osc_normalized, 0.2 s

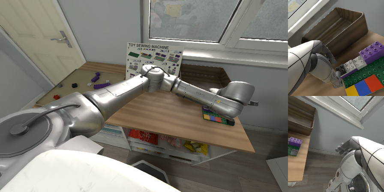R 463 -470 248, 0 0 -100, 97 -26 0, 104, tips 9 -10 133, 25 112 135, 7 113 135, -11 113 131. L 611 -192 65, 0 0 -100, -99 -16 0, 11, tips 16 -31 122, 18 -71 123, 7 -47 74, -11 -43 67. Base. Head 24 48. Camera 126 29 535, 61 27 -74, 41 -91 0

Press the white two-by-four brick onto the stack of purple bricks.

[0.000, 0.000, 0.000, 0.000, 0.000, 0.000, -1.00, 0.000, 0.000, 0.000, 0.000, 0.000, 0.000, 0.000, 0.000, 0.000, 0.000, 0.000, 0.000, -0.001, -0.001, 0.049, 0.000, 0.000, 0.000, 0.52, -0.001, 0.012, -0.001, -0.001, -0.011, -0.001, -0.003, 0.001, 0.021, 0.000, -0.002, 0.018, 0.000, 0.000, 0.000, 0.000, 0.000]
